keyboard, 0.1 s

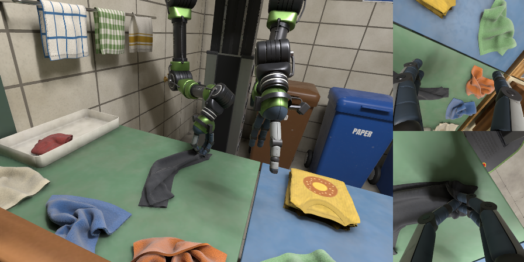R 57 453 773, 0 100 0, 84 0 54, 0, tips 0 -7 146, 12 6 148, -12 6 147. L 186 261 461, 0 99 -14, -2 -14 -99, 126, tips 0 75 145, 12 -74 147, -12 -74 147. Base. Camera 1273, 4 43 90, 100 -8 0

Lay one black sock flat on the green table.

R> a1 r4 i1 l2
